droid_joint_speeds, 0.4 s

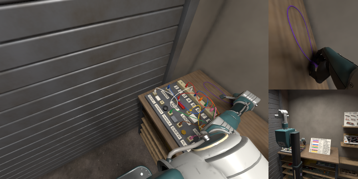R joints 10 39 77 46 2 -44 -36, 193 -827 848, -26 -21 -94, 61 -79 1, 0, tips 17 35 106, 20 57 107, 6 43 71, -10 40 63, -21 39 57. Torso joints 827. Base. Head -25 52. Camera 119 -39 1542, 56 -26 -79, -42 -91 0

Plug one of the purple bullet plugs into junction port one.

[0.00, 0.01, 0.00, -0.01, 0.00, 0.00, 0.00, 1.00, 0.001, 0.003, -0.001, 0.001, -0.003, -0.001, 0.000, 0.000, -0.010, 0.000, 0.000, -0.007, -0.002, 0.001, -0.006, 0.000, 0.000, 0.000, 0.000, 0.00, 0.00]
